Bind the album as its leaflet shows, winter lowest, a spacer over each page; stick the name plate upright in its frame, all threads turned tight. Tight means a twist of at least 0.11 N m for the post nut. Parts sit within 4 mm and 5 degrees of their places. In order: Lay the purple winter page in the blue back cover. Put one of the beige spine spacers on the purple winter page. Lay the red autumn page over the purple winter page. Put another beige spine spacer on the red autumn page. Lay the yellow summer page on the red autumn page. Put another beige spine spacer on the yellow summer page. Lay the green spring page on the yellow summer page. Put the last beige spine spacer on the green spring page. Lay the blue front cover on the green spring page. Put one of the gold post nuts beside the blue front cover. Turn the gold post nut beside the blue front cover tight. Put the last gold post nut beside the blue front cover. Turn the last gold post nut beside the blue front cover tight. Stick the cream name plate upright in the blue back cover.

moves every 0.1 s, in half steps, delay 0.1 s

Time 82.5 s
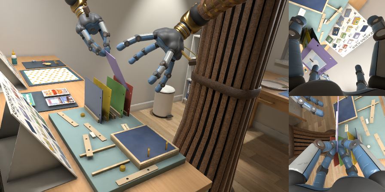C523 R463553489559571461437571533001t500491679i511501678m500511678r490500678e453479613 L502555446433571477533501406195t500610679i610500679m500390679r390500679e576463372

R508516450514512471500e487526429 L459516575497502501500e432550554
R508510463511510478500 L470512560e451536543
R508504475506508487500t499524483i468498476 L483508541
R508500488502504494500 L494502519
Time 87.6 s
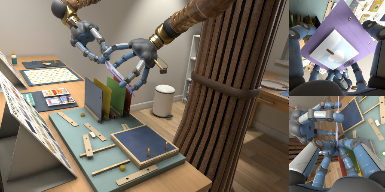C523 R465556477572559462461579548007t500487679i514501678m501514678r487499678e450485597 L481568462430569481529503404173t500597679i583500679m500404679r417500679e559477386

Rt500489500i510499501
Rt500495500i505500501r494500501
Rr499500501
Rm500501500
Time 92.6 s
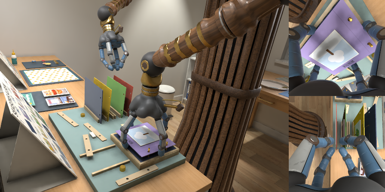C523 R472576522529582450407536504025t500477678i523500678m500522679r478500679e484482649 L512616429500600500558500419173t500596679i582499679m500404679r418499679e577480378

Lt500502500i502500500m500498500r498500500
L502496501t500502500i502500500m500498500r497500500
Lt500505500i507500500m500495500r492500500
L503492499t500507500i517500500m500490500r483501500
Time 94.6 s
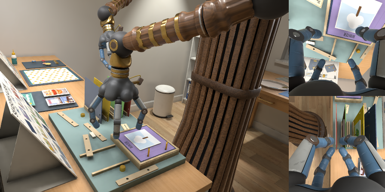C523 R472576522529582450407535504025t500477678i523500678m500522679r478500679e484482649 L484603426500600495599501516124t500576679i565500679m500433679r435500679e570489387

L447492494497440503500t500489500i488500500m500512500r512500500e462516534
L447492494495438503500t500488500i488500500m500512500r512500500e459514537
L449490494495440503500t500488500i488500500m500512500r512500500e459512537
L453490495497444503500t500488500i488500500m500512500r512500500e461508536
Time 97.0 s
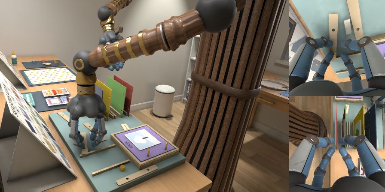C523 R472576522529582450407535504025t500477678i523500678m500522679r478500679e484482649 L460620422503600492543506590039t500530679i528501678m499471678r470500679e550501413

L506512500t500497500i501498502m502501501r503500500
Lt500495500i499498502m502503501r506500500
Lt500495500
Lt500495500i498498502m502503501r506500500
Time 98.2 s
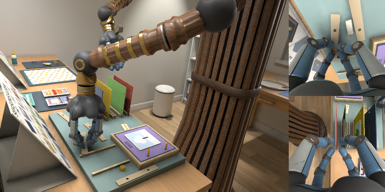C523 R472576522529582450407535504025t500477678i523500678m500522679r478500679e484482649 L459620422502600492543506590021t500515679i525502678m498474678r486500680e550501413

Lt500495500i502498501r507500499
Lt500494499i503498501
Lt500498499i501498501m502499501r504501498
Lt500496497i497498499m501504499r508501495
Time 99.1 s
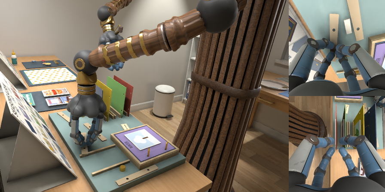C523 R472576522529582450407536504025t500477678i523500678m500522679r478500679e484482649 L460619422503600492543506590012t500510679i523500677m500478677r491497679e551501412

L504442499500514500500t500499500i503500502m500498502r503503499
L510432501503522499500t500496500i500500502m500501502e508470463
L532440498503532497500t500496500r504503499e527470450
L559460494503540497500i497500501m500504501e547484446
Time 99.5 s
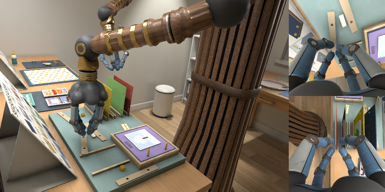C523 R472576522529582450407536504025t500477678i523500678m500522679r478500679e484482649 L462606422501600492555506583012t500509680i524500678m500477679r490497680e554497404

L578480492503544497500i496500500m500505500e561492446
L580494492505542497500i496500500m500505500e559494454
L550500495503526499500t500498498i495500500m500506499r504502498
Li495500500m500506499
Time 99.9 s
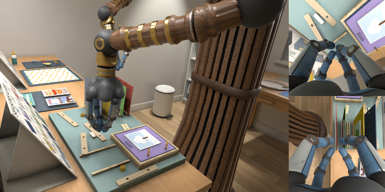C523 R472576522529582450407536504025t500477678i523500678m500522679r478500679e484482649 L477602421500600494578504563007t500509680i520500679m500482679r490497681e567494392

Li495500500m500506499
L500498500500500500500t500504499i495500500m500504499r497502498
L493496502499494502500t500510499i502500500m500498499r490501499
L485496501500488500500t500514499i508500500m500491499r483501501
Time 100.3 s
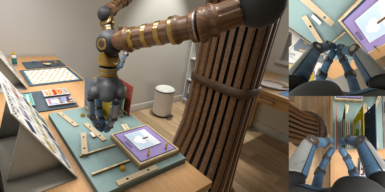C523 R472576522529582450407536504025t500477678i523500678m500522679r478500679e484482649 L476602421500600494578504562006t500512679i515500679m500485679r488498680e568494391

L472496503500480500500t500517500i514500500m500485500r483500500
R504498499 L456492505500474500500i513500500r487501499
L448492506500468500500
L444492505497466501500i504500500r498501499
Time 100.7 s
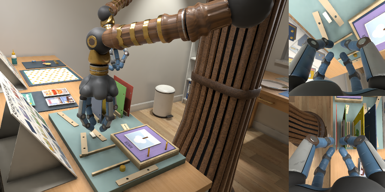C523 R472576522529582450407535504025t500477678i523500678m500522679r478500679e484482649 L468601422501600494567504575037t500529679i527500679m500473679r472499679e562495395

L450498505497470501500e447494540
L461504504499476502500
L479514502499486502500
L494524500499494502500
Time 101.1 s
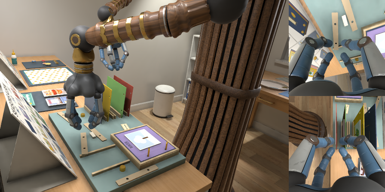C523 R472576522529582450407536504025t500477678i523500678m500522679r478500679e484482649 L457602423503600494549504587040t500530679i530500679m500471679r470500678e552494403

L500518500
L502504501
hold
hold
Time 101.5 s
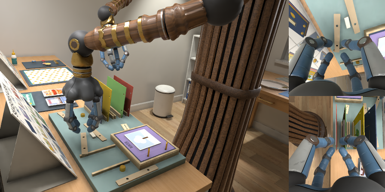C523 R472576522529582450407535504025t500477678i523500678m500522679r478500679e484482649 L457605423503600494548504588040t500530679i530500679m500471679r470500678e550496406

L503518499
L503538499
L504548499
L504548499e485512529
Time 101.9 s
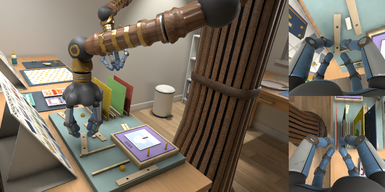C523 R472576522529582450407536504025t500477678i523500678m500522679r478500679e484482649 L457610423503600494548504588040t500530679i530500679m500471679r470500678e550497409

L504542499
L502534501
L504526501
L504520499
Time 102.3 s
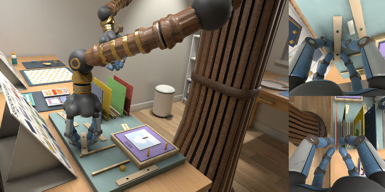C523 R472576522529582450407536504025t500477678i523500678m500522679r478500679e484482649 L457620423503600494548504588040t500530679i530500679m500471679r470500678e547500414

L503510499
Lt500497500i498500500m500503500r502500500
L503498499497500501500t500495500i496500500m500505500r504500500
Li495500500m500505500
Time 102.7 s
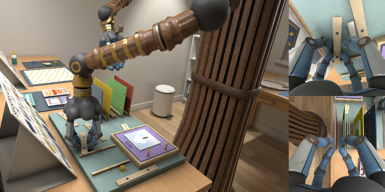C523 R472576522529582450407535504025t500477678i523500678m500522679r478500679e484482649 L457622423503600493548504587038t500529679i529500679m500472679r471500678e547501416

Lt500494500i495500500m500506500r504500500
Lt500499500i495500500m500500499r499500500
Lt500497498i496500498m500505497r504500498
Lt500495497i495501497m499507496r506500497
L504488499m499506498
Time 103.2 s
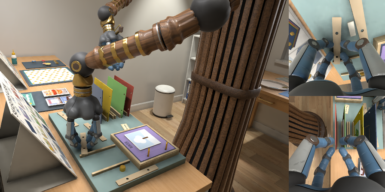C523 R472576522529582450407536504025t500477678i523500678m500522679r478500679e484482649 L457622423502600493548505587032t500526680i525500680m501475679r473500679e547501416

L504472499500502500500
L502462501502504501500m499504499
L504456501502506501500i498500499
L509438499500516500500e510474463
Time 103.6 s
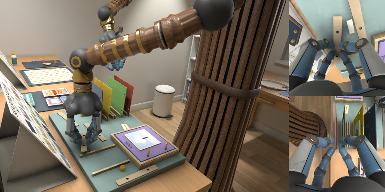C523 R472576522529582450407536504025t500477678i523500678m500522679r478500679e484482649 L457617422502600493550505587023t500522677i522500677m501479678r477501677e549500413

L520424498501526498500e518466449
L548442494503538499500e542476440
L578472492505546497500e564490439
L596490489505550497500e576496440
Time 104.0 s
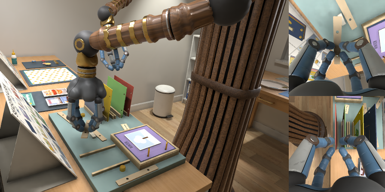C523 R472576522529582450407536504025t500477678i523500678m500522679r478500679e484482649 L462604422500600493565505576023t500522677i521500677m501479678r477501677e556495401

L603496487503550497500e577494445
L603500487503550497500e575490449
L602500489505550497500e572486454
L602502491506550496500e571480456
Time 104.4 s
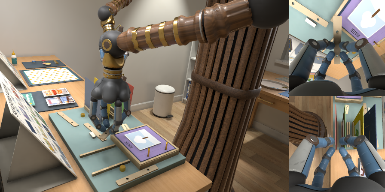C523 R472576522529582450407536504025t500477678i523500678m500522679r478500679e484482649 L483602419499600495589504546023t500522677i521500677m501479678r477501677e574493387

L602500489504550495500e566472458
L603500487503550497500e565470462
L599500487503548497500e562466465
L585502490503540497500e549470472
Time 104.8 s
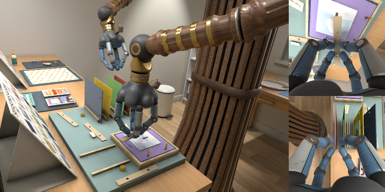C523 R472576522529582450407536504025t500477678i523500678m500522679r478500679e484482649 L504602417499600498600502510023t500522677i521500677m501479678r477501677e591488377

L568506492503532497500
L539518496503520497500
L513528498503510499500
L503522499
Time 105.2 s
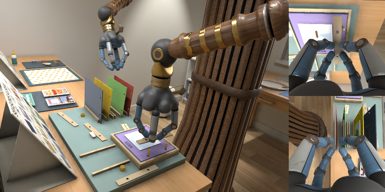C523 R472576522529582450407535504025t500477678i523500678m500522679r478500679e484482649 L518604415499600500599501485023t500522677i521500677m501479678r477501677e600483373

hold
hold
hold
L509496492501498496500
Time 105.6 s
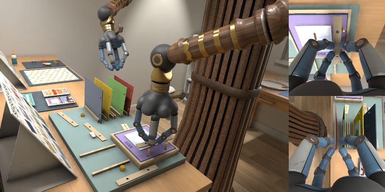C523 R472576522529582450407536504025t500477678i523500678m500522679r478500679e484482649 L518607415500600500599500484023t500522677i521500677m501479678r477501677e599485373

L513496485504498495500
L512496483504498493500
L511498485504498495500
L507502490503500497500
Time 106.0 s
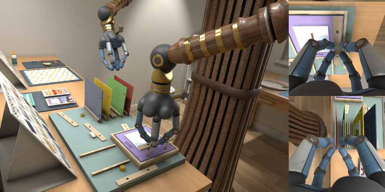C523 R472576522529582450407535504025t500477678i523500678m500522679r478500679e484482649 L520607413503600502599497485023t500522677i521500677m501479678r477501677e600484373

L505506497
L504508501
L504510501
L502510501
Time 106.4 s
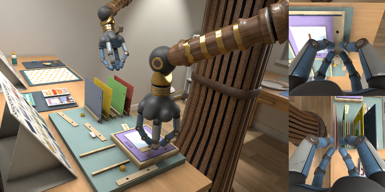C523 R472576522529582450407535504025t500477678i523500678m500522679r478500679e484482649 L521608412505600504599496485023t500522677i521500677m501479678r477501677e600484373

L502510501
L503510499e491502503
L503508499
L502504501
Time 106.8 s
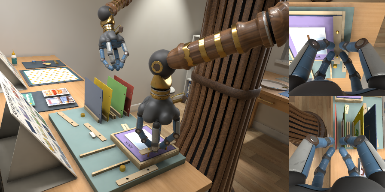C523 R472576522529582450407535504025t500477678i523500678m500522679r478500679e484482649 L521610412505600504599496485023t500522677i521500677m501479678r477501677e599485374

hold
hold
hold
R506518502499500502500 L503508499t500494497i491500495m499510494r511499495
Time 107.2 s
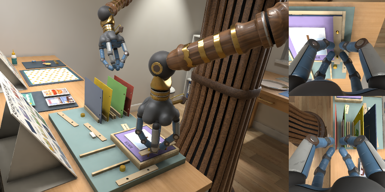C523 R472576522529582450407536504025t500477678i523500678m500522679r478500679e484482649 L521611412505600504599496485023t500522677i521500677m501479678r477501677e599485374

R508536502496500505500 L503518499t500486492i480500488m499521487r521499488
R506538502 L502522501t500480488i472501482m499529480r529498481
R504536501 L502520501t500482489
R503534499499500502500 Lt500488492i483504489m496518488r518496489
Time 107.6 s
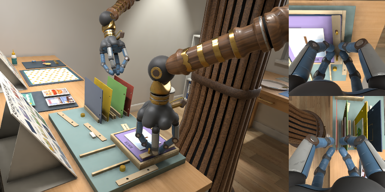C523 R473583522527581449406534503025t500477678i523500678m500522679r478500679e487486649 L521615412505600504599496485016t500520676i517494675m505483675r482506675e598487375

R501530498 Lt500499499i498504499m496502498r502496499
R500526500 Lt500507502i509504503m496490503r490496504
R503520499t500502500i498500500m500497500r503500500 L502496501t500509503i512504504m496488504r488496505
R503512499t500504500i496500500m500495500r505500500 L502484501t500510503i513505504m495487504r487495505
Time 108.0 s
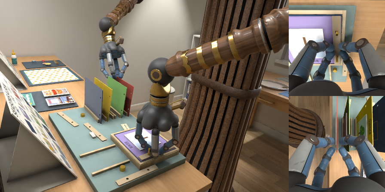C523 R472590522527581449406533503025t500477678i523500678m500522679r478500679e487489647 L521616412505600504599496485023t500522677i520497676m503479676r480505676e598488376

Rm500495500r505500500 L502468501t500504501i506503502m497494502r494495502
Rt500504501i495500501m500494500r506500500 L502456501i501502501m498499500r499497500
Rt500504501i495500501m500494500r506500500 L504448501t500502500i502501500m500498500r497498500e501468484
Rt500505500i495500500m500494500r506500500 L504442499t500508500i508500500m500492500r492500500
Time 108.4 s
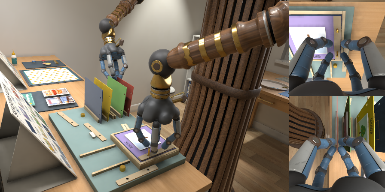C523 R472591522527581449406533503015t500482679i518500679m500516679r484500679e488490647 L521608412505600503599496485038t500529679i529500679m500471679r471500679e599485374

R502498501t500506499i493500499m500494499r506500499 L503440499t500514500i514500500m500486500r486500500
Rt500506499i493500499m500499499r504500499 L502452501t500517500i518500500m500483500r483500500
Rt500505500r501500499 L502468501t500518500i519500500m500481500r481500500
Rt500504497i492500495m500490495r510500495 L503484499t500517500i519500500m500481500r481500500
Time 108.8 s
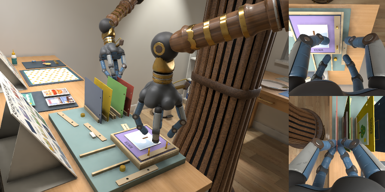C523 R472591522527581449406533503007t500487679i513501680m500514680r487500680e488490647 L521597412504600503599496485068t500545679i544500679m500457679r457500679e601478370

Rt500512492i480499486m500476486r523500486 Lt500517500i519500500m500481500r481500500
Rt500520485i469499476m500465476r534500476 Lt500517500i519500500m500481500r481500500
Rt500522484i467500475m499466474r534501474 Lt500518500i519500500m500481500r481500500
Rt500521485i468500476m499467476 Lt500518500i519500500m500481500r481500500
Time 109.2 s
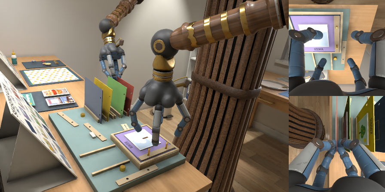C523 R472591522527582449406533503002t500489678i511500678m501510678r490499679e488490647 L521596412505600504599496485113t500567679i566500679m500434679r434500679e601477370

Rr533501475 Lt500518500i518500500m500481500r481500500
Rm499468476 Lt500518500i518500500m500481500r481500500
Lt500515500i518500500m500482500r482500500
L502498501t500518500i519500500m500482500r482500500
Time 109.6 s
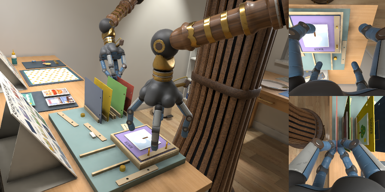C523 R472591522527582449406533503002t500489677i511500678m501510678r490499678e488490647 L521596412505600504599496485159t500590679i589500679m500411679r411500679e601477370

Lt500518500i518500500m500482500r482500500
Lt500512500
Lt500503500
Lt500501500i501500500m500499500r499500500
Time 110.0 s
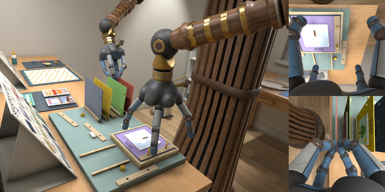C523 R472591522527582449406533503002t500489677i511500678m501510678r490499678e488490647 L521596412505600504599496485195t500609679i609500679m500390679r390500679e601477370

hold
hold
R502488501 L503494503497504503500
R504470501 L503484505494508506500
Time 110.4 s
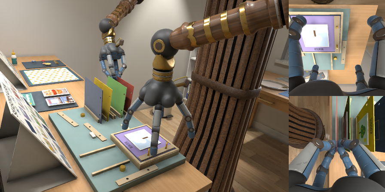C523 R472591522527582449406533503002t500489677i511500678m501510678r490499678e488490647 L521596412505600503599496485195t500610679i610500679m500390679r390500679e601477370

R507456504 L500472506489516509500
R507448504 L501462511486524512500e494468487
R509434505e489464515 L500450515482530517500e496460486
R509414505 L499440516476536522500
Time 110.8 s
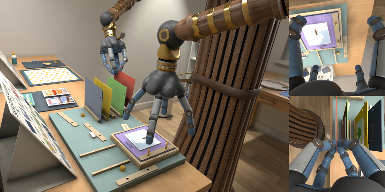C523 R473581522527582449406533503002t500489677i511500678m501510678r490499678e488486649 L520589413496600494595502470195t500610679i610500679m500390679r390500679e601473368

R511400506 L498434518474542523500
R513394506i468501476m498468477r532502476 L498432518473544525500
R510396501501500496500 L498430518473544525500
R507400492502502492500e472452502 L498432518473544525500
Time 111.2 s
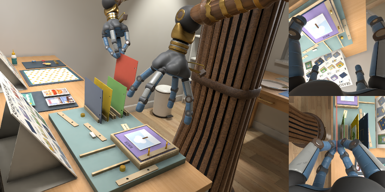C523 R475559524526582449406533504002t500489677i511500678m501510678r490499678e487475655 L518574417474594480580510440195t500610679i610500679m500390679r390500679e603463365

R500432468507506483500e444472472 L497432516473542525500
R488478439514510471500e415506431 L497432516472542527500
R481508421516512463500e405528402 L495438517473542525500
R479516414519514462500 L491444522476540524500
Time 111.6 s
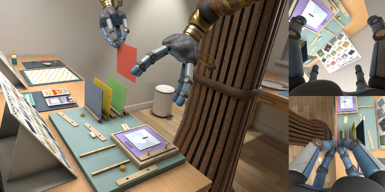C523 R474548515537581454412547512002t500489677i511500678m501510678r490499678e475469649 L517559421449582474554507416195t500610679i610500679m500390679r390500679e605455362

R481516416519514462500 L480462542481530519500e474496502
R484514419518514464500 L468484567487520513500e438534516
R483516421517514466500 L456502585491512508500e413562529
R481516421518514464500 L453514588494506504500
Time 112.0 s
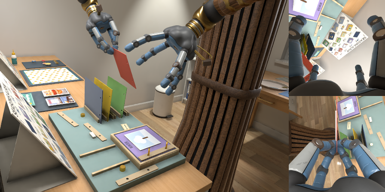C523 R470552496555574460431567529002t500489677i511500678m501510678r490499678e458476626 L510552432434572477534501406195t500610679i610500679m500390679r390500679e599454363

R482516425517514466500 L453520588
R485516428516514469500 L453520588499502502500
R489512442512512475500 L456518585e418560553
R493506462507508483500 L459516581499502502500
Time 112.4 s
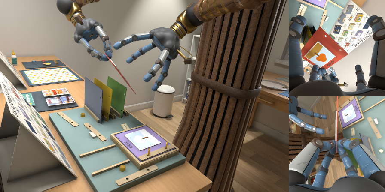C523 R466555480569562463454577544002t500489677i511500678m501510678r490499678e451483604 L499556451433570477532500405195t500610679i610500679m500390679r390500679e580471373

R498502480505504491500 L468514567
L476508549499502502500
R504498499499502502500 L487504527
Rm497468477r533503476
